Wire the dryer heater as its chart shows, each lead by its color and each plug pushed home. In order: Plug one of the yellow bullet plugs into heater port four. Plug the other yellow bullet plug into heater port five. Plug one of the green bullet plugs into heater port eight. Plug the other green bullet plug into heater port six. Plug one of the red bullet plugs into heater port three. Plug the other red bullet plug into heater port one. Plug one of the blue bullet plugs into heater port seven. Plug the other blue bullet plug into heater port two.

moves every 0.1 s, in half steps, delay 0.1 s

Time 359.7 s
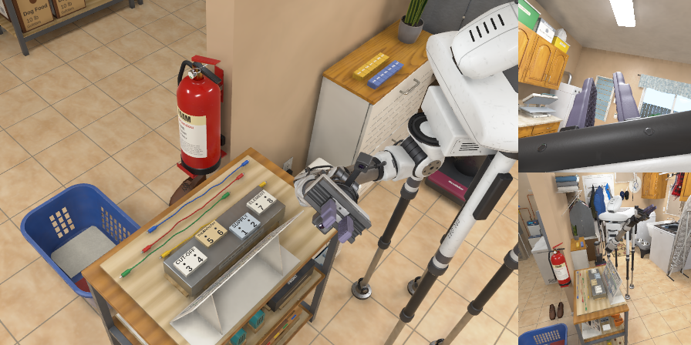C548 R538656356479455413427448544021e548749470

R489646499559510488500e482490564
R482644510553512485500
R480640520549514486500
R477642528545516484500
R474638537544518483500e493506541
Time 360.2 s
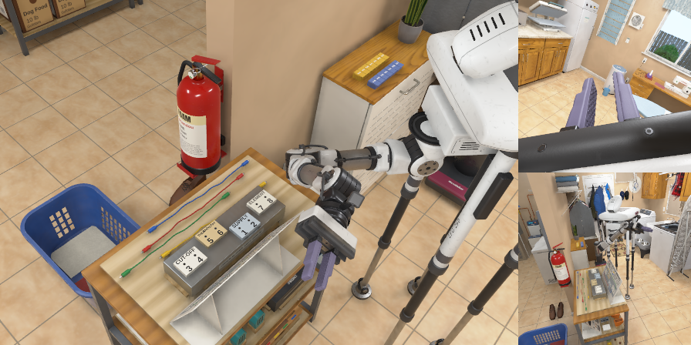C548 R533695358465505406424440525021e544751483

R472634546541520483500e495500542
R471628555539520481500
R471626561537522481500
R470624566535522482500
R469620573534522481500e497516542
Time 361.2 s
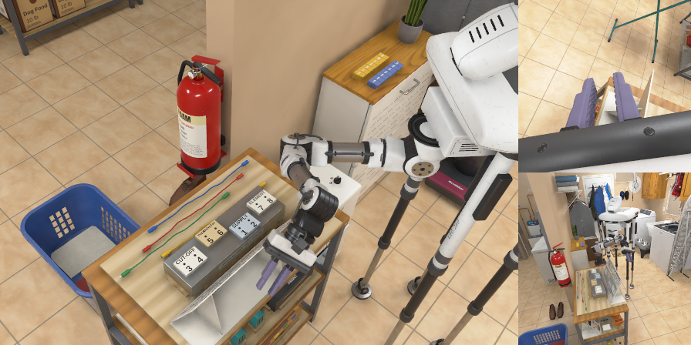C548 R516758391449567445414455525021e543761504

R495516512504504496500e501500510
Re500498500
hold
hold
hold
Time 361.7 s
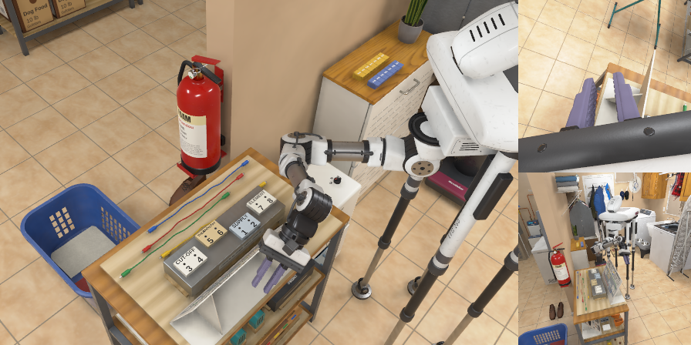C548 R515761393450569448414457525021e543761505

hold
hold
B501503497
B502506494
R499500499 B502510490
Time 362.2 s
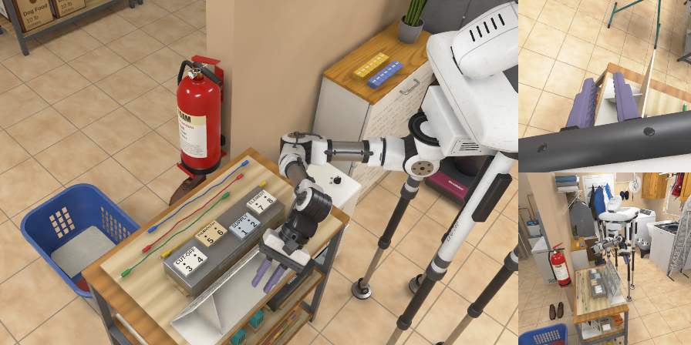C548 R515761394450569448414457526021e543761505

B503514487
B504517484
B506520481
B506523478
B507525475
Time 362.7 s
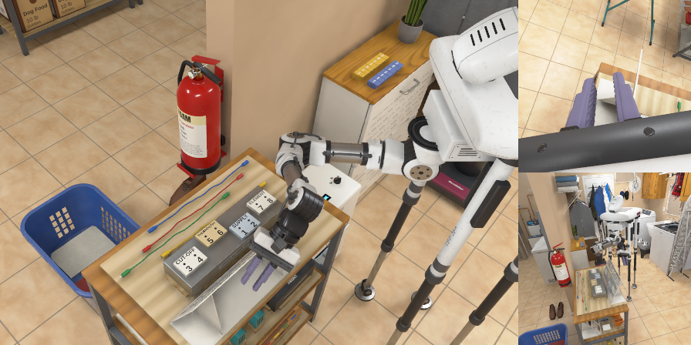C548 R507761395447569451415457531021e541761505

B508528473
B509531470
B509533467
B510535465
B510537464
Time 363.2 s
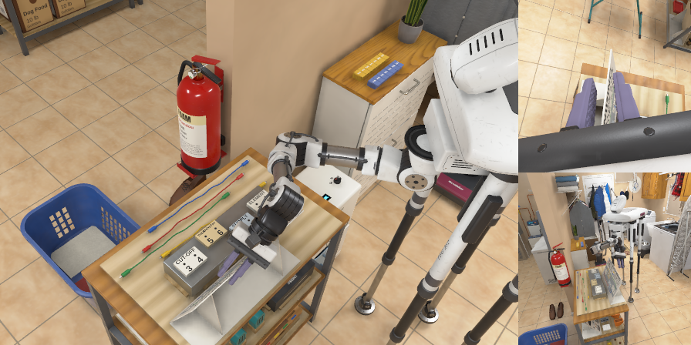C548 R492761400441569458420457540021e539761506

B511539462
B512541461
B512542459
B512543458
B512544457
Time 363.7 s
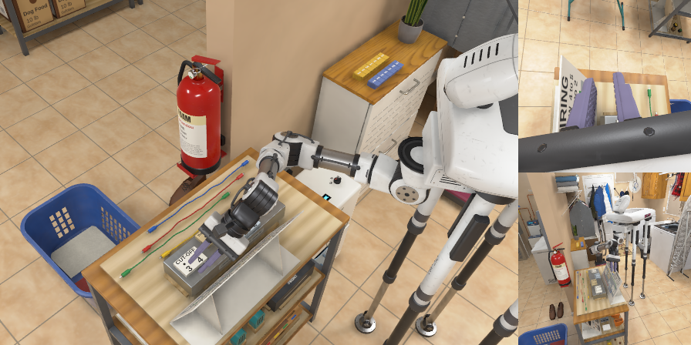C548 R473761409436569467426457552021e535761506

B513544457
B513544457
B513544458
B512543458
B512542458
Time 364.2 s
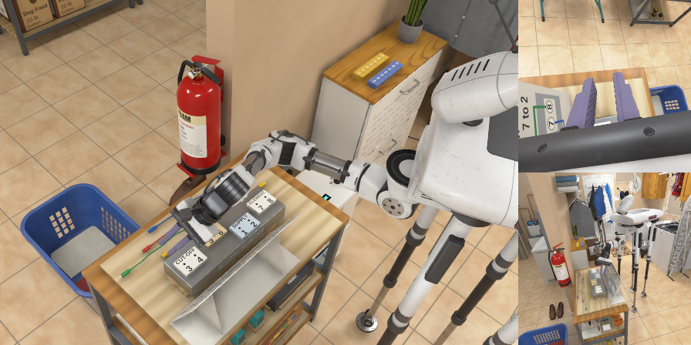C548 R455761422431569478436457563021e532761507

B512542459
B512541460
B511540461
B511538463
B510536465
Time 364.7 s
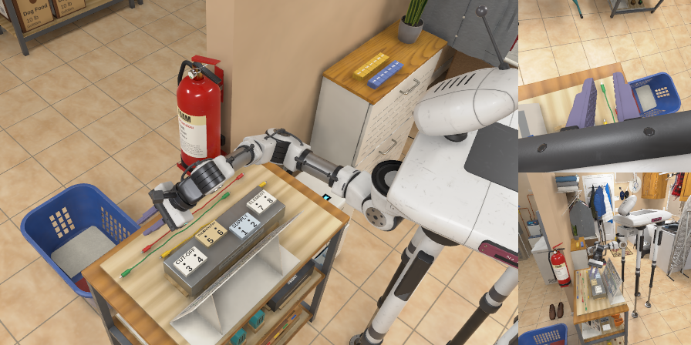C548 R440761437429569489446457572021e529761509

B510533467
B509531470
B508529472
B507526475
B506523477
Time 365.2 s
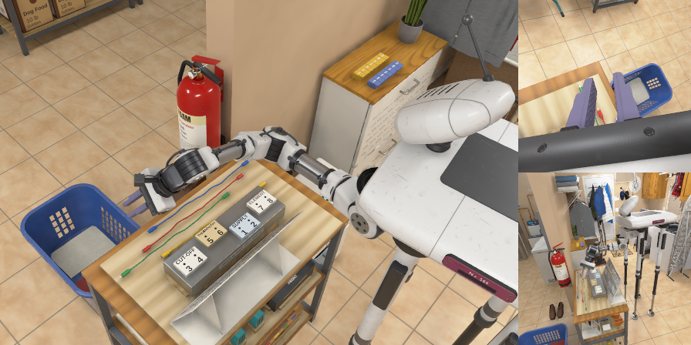C548 R429761449428569497455457578021e527761511

B505520480
B504517483
B504514487
B503510490
B502507494
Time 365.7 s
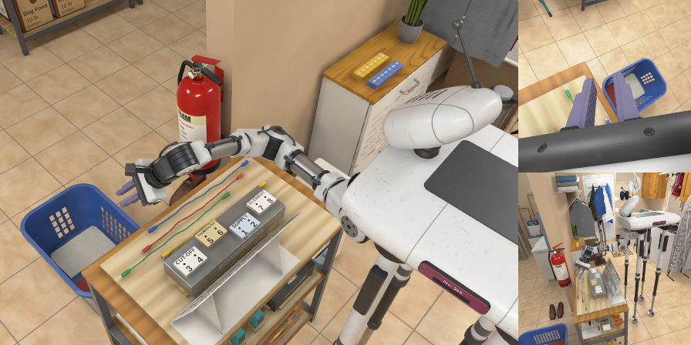C548 R425761457428569502461457581021e526761512

B500504497
hold
hold
hold
hold
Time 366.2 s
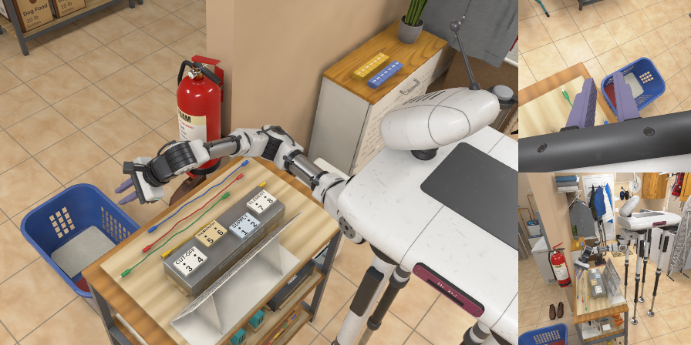C548 R424761458428569503461457581021e526761512

hold
hold
hold
hold
hold
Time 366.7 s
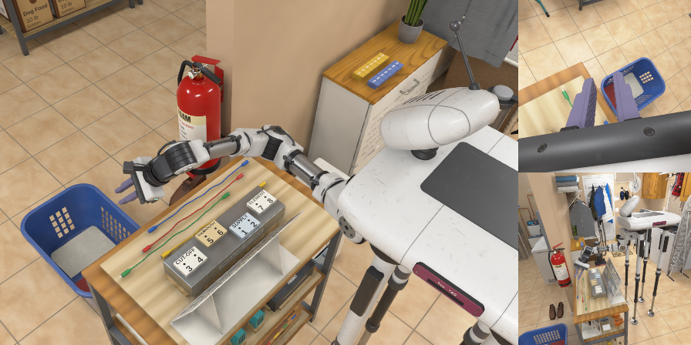C548 R424761458428569503461457581021e526761512

hold
hold
R503512503504500504500
R505526506508500509500
R511548506510496515500
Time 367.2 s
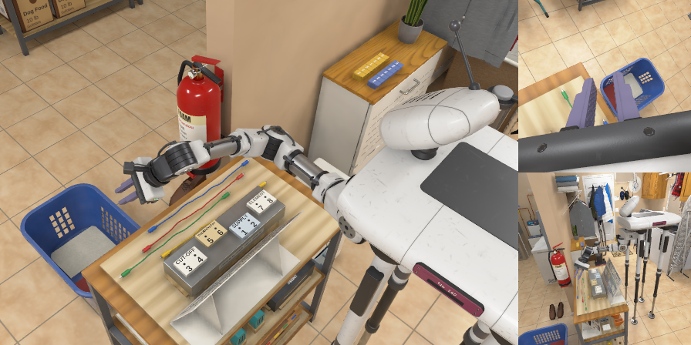C548 R425763458426567504462454580021e528763513

R518566505513486521500
R526578499512474516500e566568530
R530580495508466509500e572562527
R531580496499464499500e570552521
R531580502491468487500e557536516
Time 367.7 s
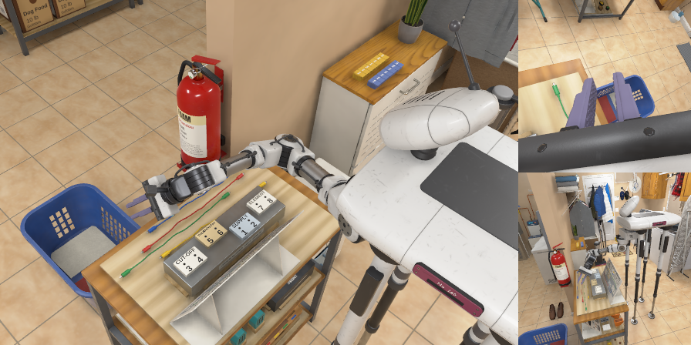C548 R431782458419558493453443567021e544779519

R532580509486476475500e539520511
R533578513484484464500e522508507
R537574515483494454500e505498503
R543574515483502448500e494494500
R547578514488508447500e490494498
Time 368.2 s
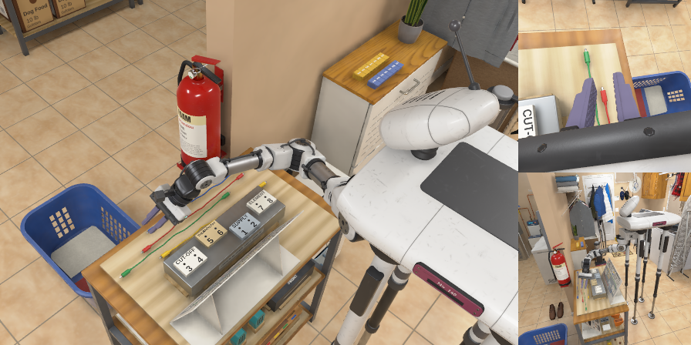C548 R440804461443577472430471565021e550782521

R547582511493510450500e488500495
R537582505497508463500e491510492
R525576502499506474500e495518491
R514556501e500516494
R507536499
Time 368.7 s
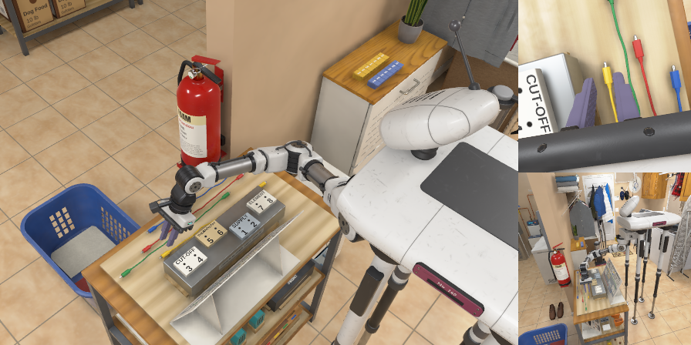C548 R450825464471591471430500571021e548785519

R503518500501500499500
hold
hold
hold
hold
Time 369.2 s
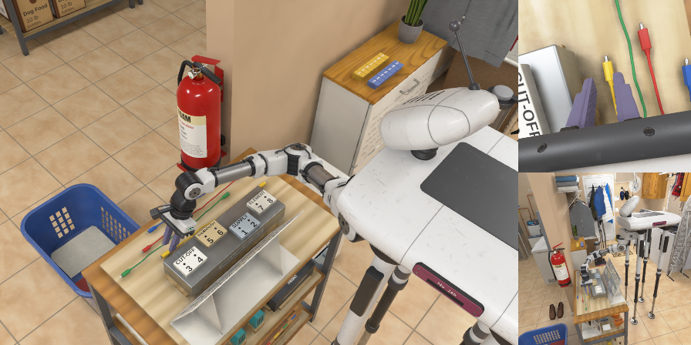C548 R451828463471591472430500571021e548786519

hold
hold
hold
Re498470510
Re497442518
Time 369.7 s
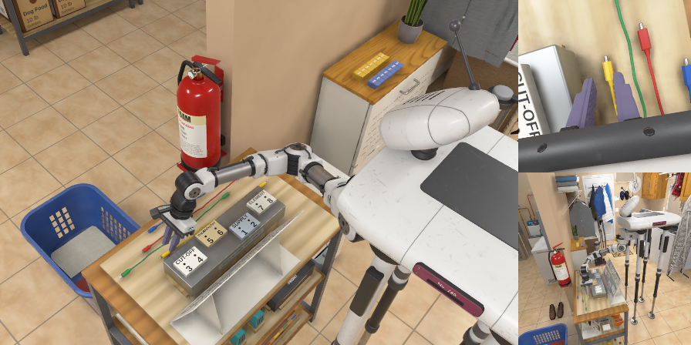C548 R451828463471591472430500571021e548783520

R500498500e495430518
Re495430515
Re491428511
Re490428506
Re489430502
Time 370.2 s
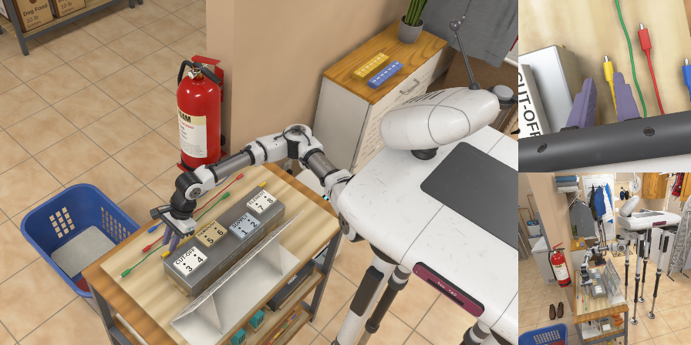C548 R451828463471592472430500571021e546764523

Re493444501
R499500499
hold
hold
hold
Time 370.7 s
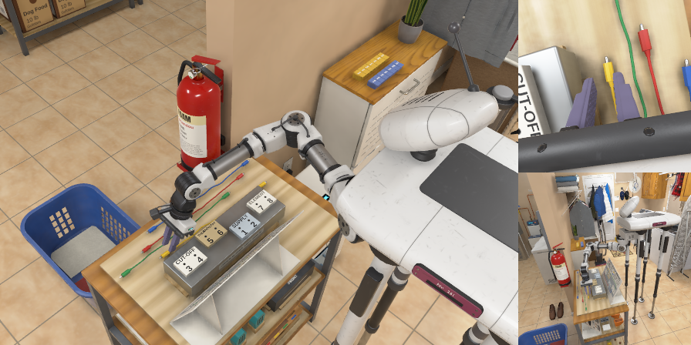C548 R451828463471591472430500571021e544757523

hold
hold
hold
hold
R497510503
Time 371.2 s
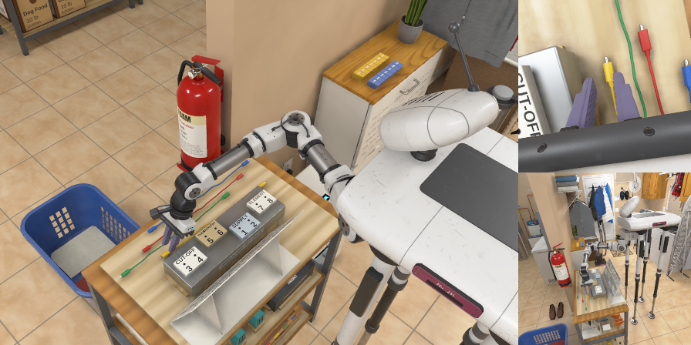C548 R451828463471591472430500571021e544757523

R494524505499502501500
R490534501
R490536495500502500500e489516494
R492528494e485506492
R495518494500500500479
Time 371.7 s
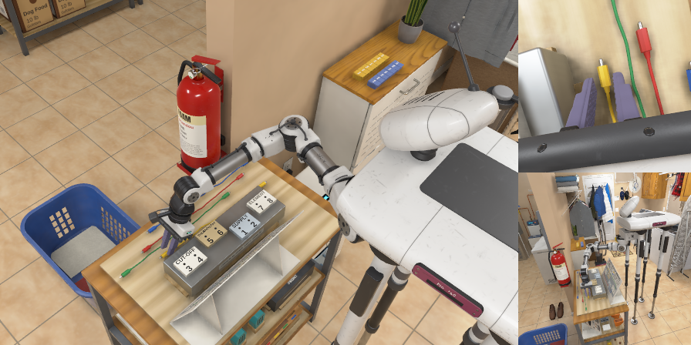C548 R449835463471591472430500572021e542761522

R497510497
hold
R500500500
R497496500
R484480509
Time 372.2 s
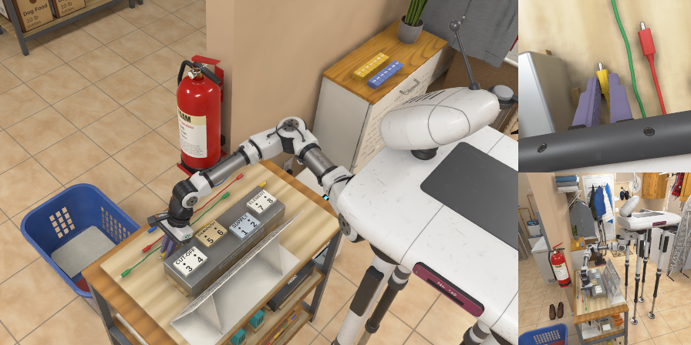C548 R448837463471591471430500572012e542762521

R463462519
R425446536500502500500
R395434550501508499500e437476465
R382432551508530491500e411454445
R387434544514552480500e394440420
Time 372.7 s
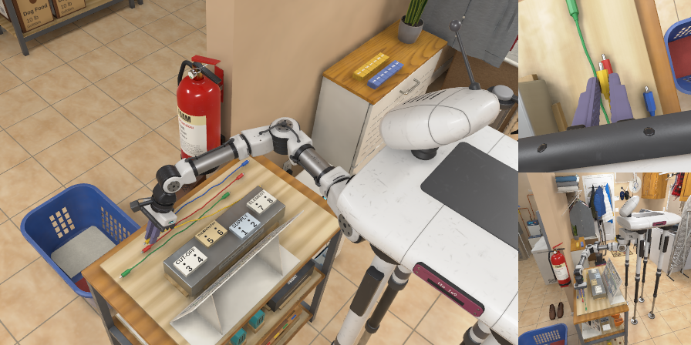C548 R429824472471592474435501576013e528756514

R419442526519566464500e389440398
R457450509521574452500e394450380
R500458494518578442500
R538466483510580435500
R570474473500578433500
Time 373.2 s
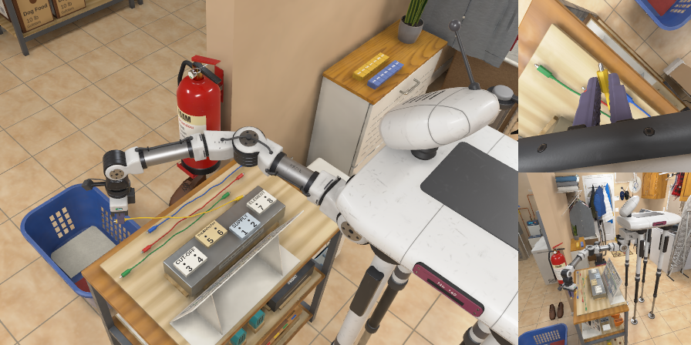C548 R417809475503600498495502600011e503746484

R593480469490576434500
R607486467480574438500e513520526
R615492468472572442500e545524581
R621496471464570447500e576538620
R622500469456566451500e604552633
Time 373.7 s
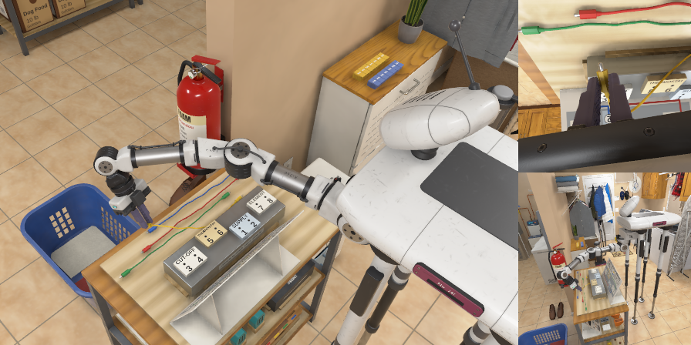C548 R443805466544582464562501578011e509753495

R614504469452560457500e618564622
R600508471453552464500
R571512475465532475500
R542516479478512487500
R519514486489502494500
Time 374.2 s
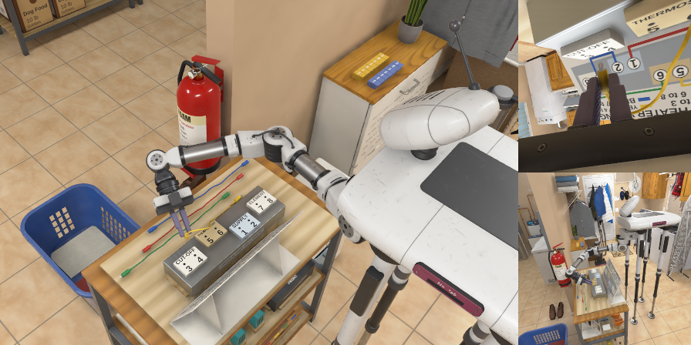C548 R469808458539545420590500544011e534768516

hold
R503502500
hold
hold
hold
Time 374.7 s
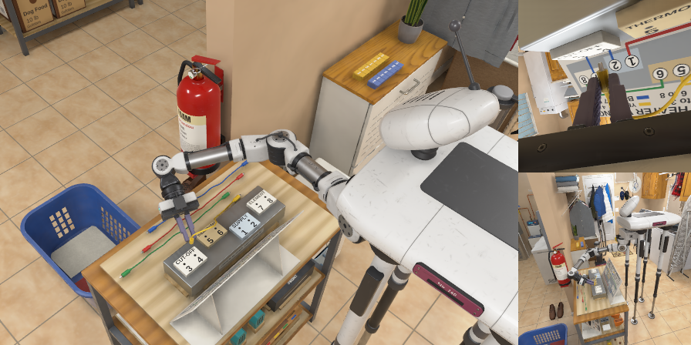C548 R469809458540543419590500544011e534770516

hold
hold
hold
hold
hold
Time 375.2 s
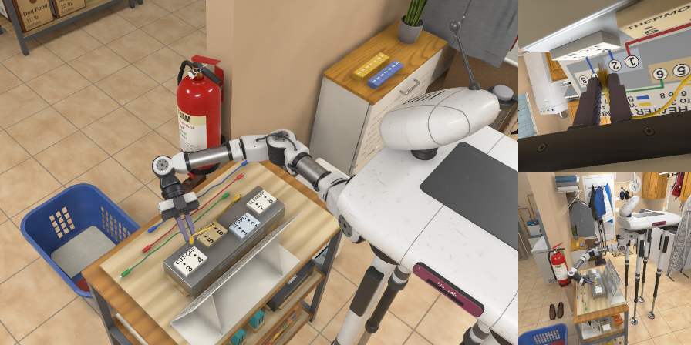C548 R469809458540543419590500544011e534770516

hold
hold
hold
hold
hold
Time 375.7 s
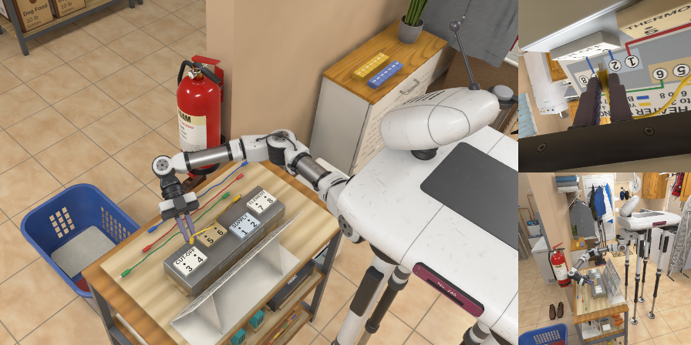C548 R469809458540543419590500544011e534770516

hold
hold
hold
hold
hold
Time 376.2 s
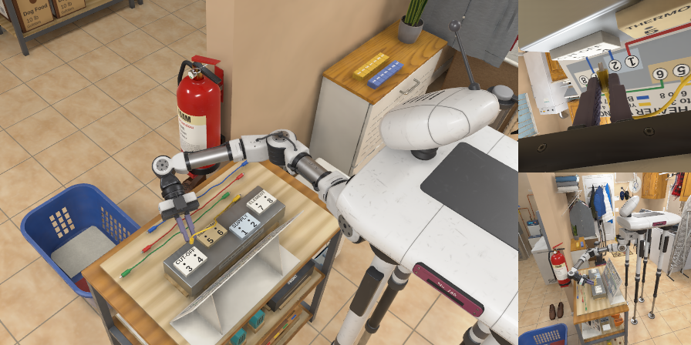C548 R469809458540543419590500544011e534770516

hold
hold
hold
hold
hold
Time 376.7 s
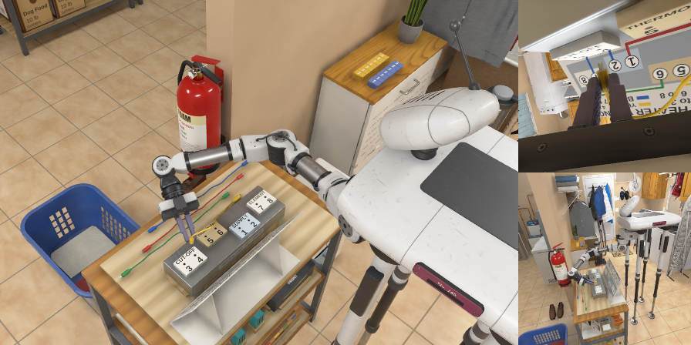C548 R469809458540543419590500544011e534770516

hold
hold
hold
hold
hold
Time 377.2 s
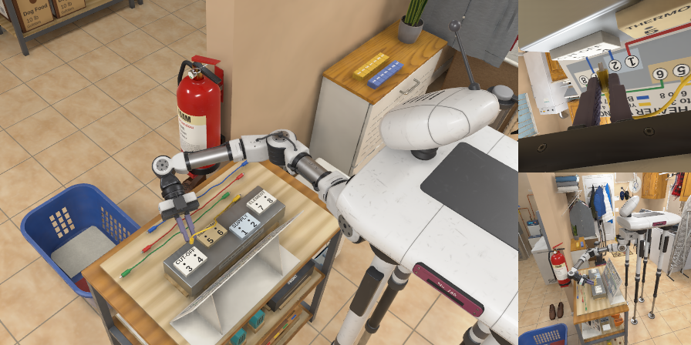C548 R469809458540543419590500544011e534770516

hold
hold
hold
hold
hold
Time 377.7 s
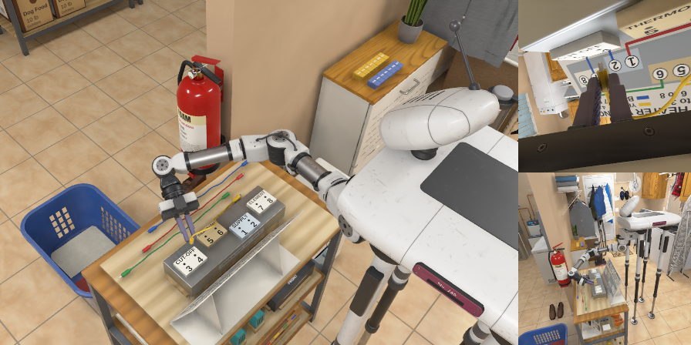C548 R469809458540543419590500544011e534770516

hold
hold
R503504495499500499500
R505508488495500497500
R507508483492500497500
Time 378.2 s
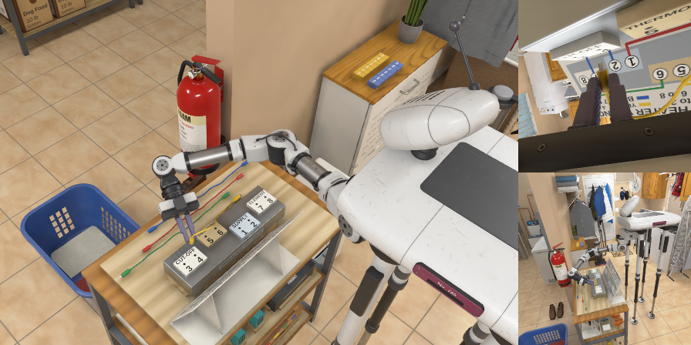C548 R470810457540542419590500544011e534771516

R507508483490500495500
R505506488489500494500
R505506490486500493500
R503504492488500495500
R503504492489500494500
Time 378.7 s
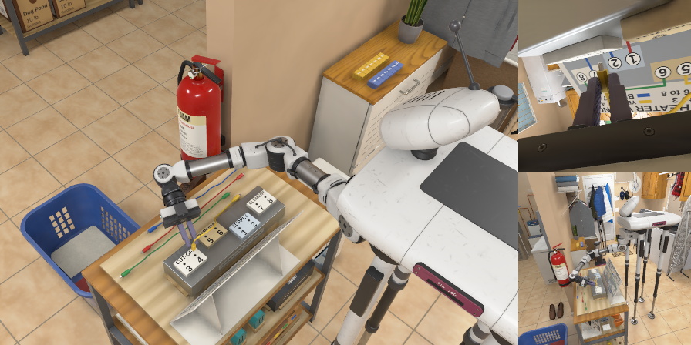C548 R471812453542531415590500544011e535777515

R503504495489500494500
R503504495489500494500
R502506496492500497500e496506496
R500508497
R500510500
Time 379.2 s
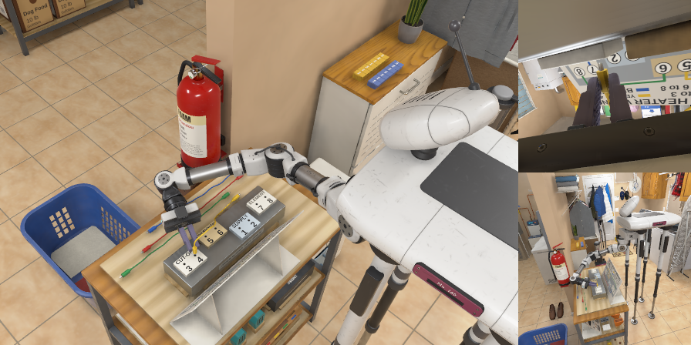C548 R472813452543522412590500544011e534780513

R500512500
R500516500
R501520499
R501526499
R501530499
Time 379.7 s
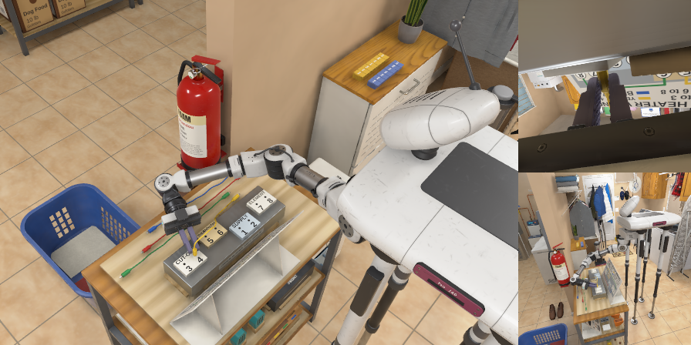C548 R472816452543520412590500544011e534783512

R501524499
hold
hold
hold
hold
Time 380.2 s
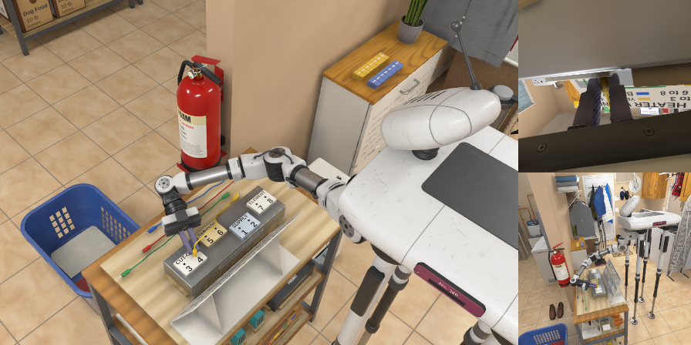C548 R472817452543519412590501544011e533784512

hold
hold
R501512499
R500502500508500501510
hold
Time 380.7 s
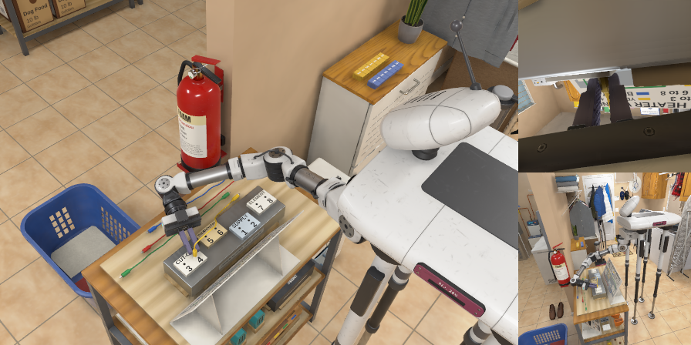C548 R472817452543520412590500544011e534783512

R501500501
hold
R498498504
R492494518500500500500
R485484537501502501500
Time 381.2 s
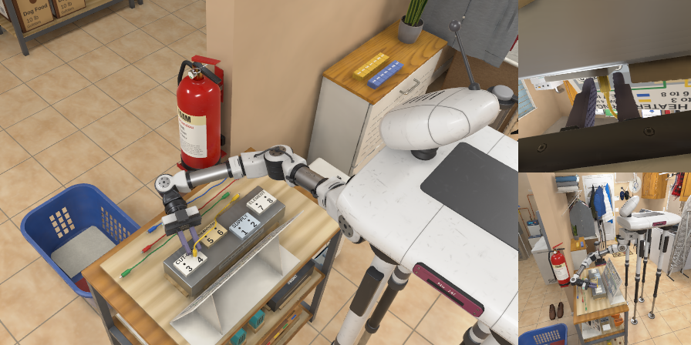C548 R472816452543522412590499544021e533782512

R483468563517510507500e513454523
R486454581533522513500e542424548
R499450589544532517500e577406563
R513458590554536516500
R523468589559538512500
